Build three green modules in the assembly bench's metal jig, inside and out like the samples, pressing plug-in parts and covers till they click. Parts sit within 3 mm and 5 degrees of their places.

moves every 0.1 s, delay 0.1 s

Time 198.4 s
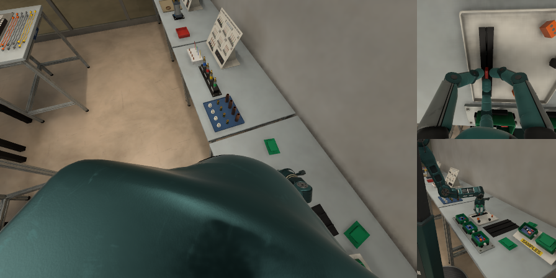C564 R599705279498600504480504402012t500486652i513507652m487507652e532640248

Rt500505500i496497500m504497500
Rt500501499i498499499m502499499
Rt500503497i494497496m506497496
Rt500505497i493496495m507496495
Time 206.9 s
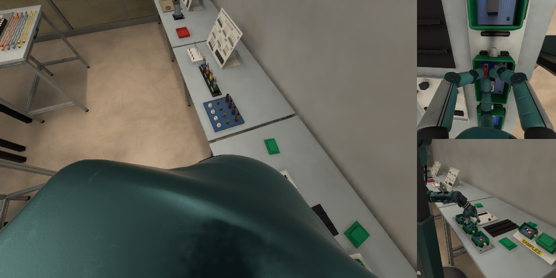C564 R575700219512599498402512518013t500485652i513507652m488507651e491642251

R501493500t500498501m501500500
hold
Rt500501500m500500501
Rm499501501
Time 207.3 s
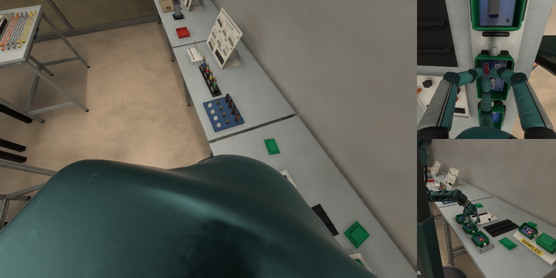C564 R576698219512599498402512518014t500483653i513507652m488507652e491642250

Rt500502500
Rt500501500
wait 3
R501499499500500502500t500506499i496498500m503498500
R502499498501500504500
R503499497501500505500t500505500i496498500m504498500
R504499496501500507500t500504500i495497500m504498500
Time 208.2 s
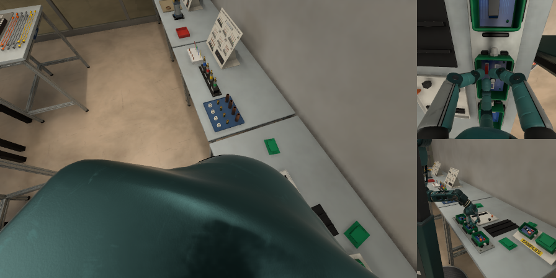C564 R576698219509600499402509518008t500489652i511506653m489506652e493642250

R504498496500500507500t500504500m504498500
R503499497500500505500t500505500i495497500m504498500
R501504498m504497500
R500507499t500504498i494497497m505497498
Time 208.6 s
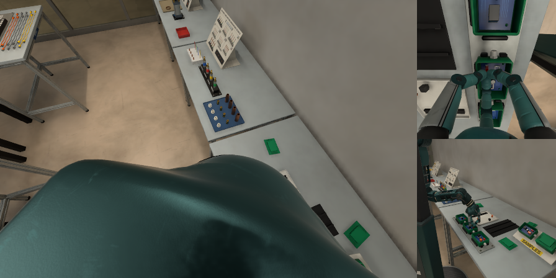C564 R577697217501600500402501518001t500492653i508504653m492505653e499643247

R500509500t500506497i492496496m506496497
R499511500
R499514500
R500515500m505497498
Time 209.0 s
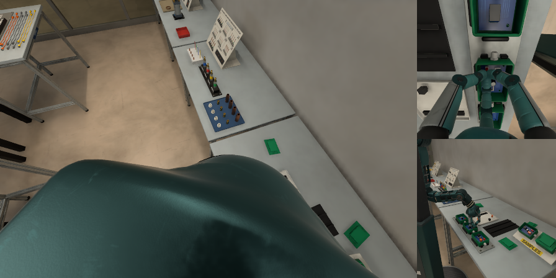C564 R578699217501600500402501518000t500493653i507504654m494503652e500643246

R500515499m504498499
R500514499t500508496i489494494m508496497
Rt500514492i482490488m515492492
Rt500519489i476486483m520488487
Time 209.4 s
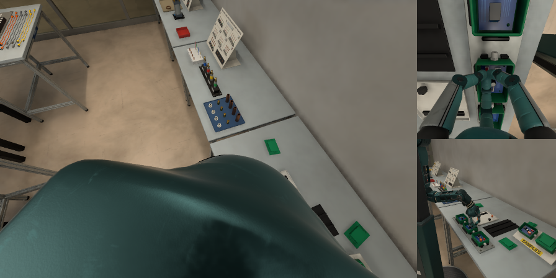C564 R579700217501600500402501519000t500493653i507504654m494503651e501643246

R500513499t500518490i477487483m520489488
R500508500t500509493i485492489m511493493
R500501500t500494498i502501496m496502500
R502490502501499501500t500484500i513508499m485509502
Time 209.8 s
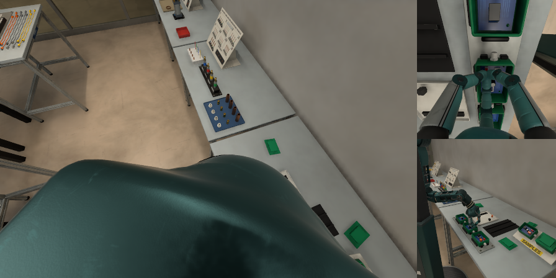C564 R578699217501600500402501519000t500493653i507504653m495503650e501643246

R506479506501497501500t500484501i514508500m484509503
R515479516501492500500
R523489525502488501500
R531499532503485502500m498501500
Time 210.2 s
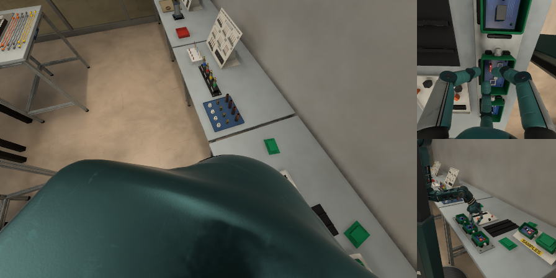C564 R580693220500600501401500513028t500477653i519511652m481511652e501644246

R536504535504483502500
R538506537504482502500
R538506537504482502500
R537505537504482502500
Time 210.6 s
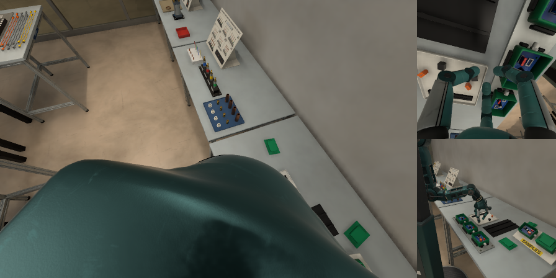C564 R594694234496600504401496490031t500476653i521512652m479512652e514643242

R536505537503482502500
R536505537503482502500
R537505537503483502500
R536505535503483503500
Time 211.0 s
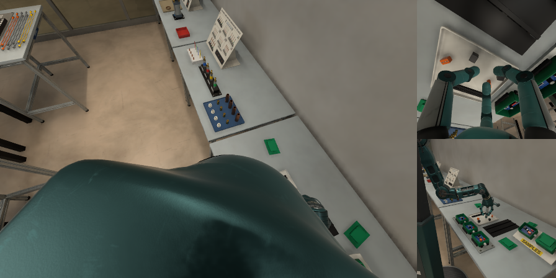C564 R609697250490599507407493464031t500476653i521512652m479512652e533640242

R532505532503485503500
R524503523502489501500
R514502514501493500500
R506501507
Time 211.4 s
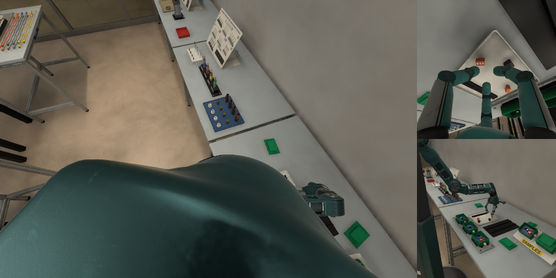C564 R622699263484599507417491445032t500476653i521512652m479512652e551632246

hold
hold
hold
R500500499
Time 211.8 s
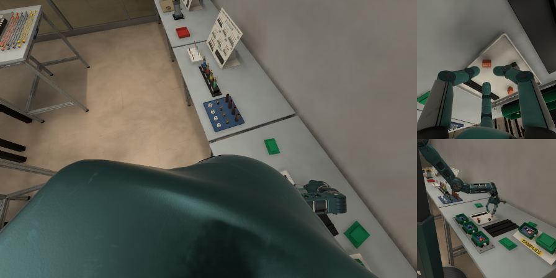C564 R624699265484599507419491442032t500476653i521512652m479512652e554630246

hold
hold
hold
R499504500
R500508500
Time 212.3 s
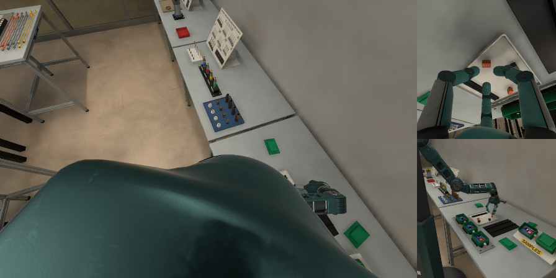C564 R624699265485599507419491443032t500476653i521512652m479512652e553630246

R500513500
R500515500
R500512500
R500506500
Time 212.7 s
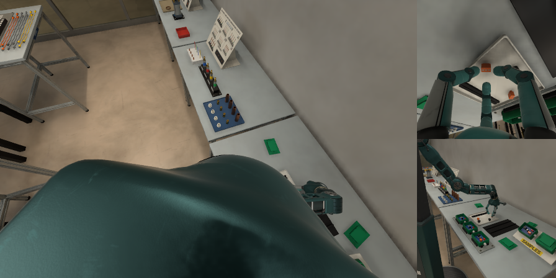C564 R624704265484599507419491443032t500476653i521512652m479512652e554629246

R500503500
hold
hold
hold
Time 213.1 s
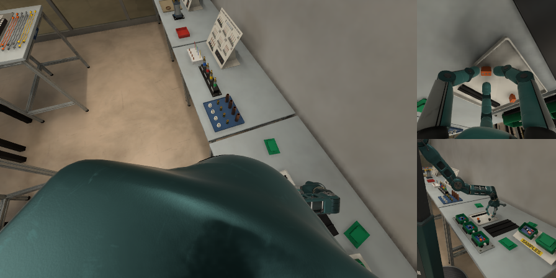C564 R624705265485599507419491443031t500476653i521512652m479512652e555629246

Rt500505500i496498500m504498500
hold
Rt500505500i496498500m504498500
Rt500504500i496498500m504498500
Rt500503498i496498498m503498498
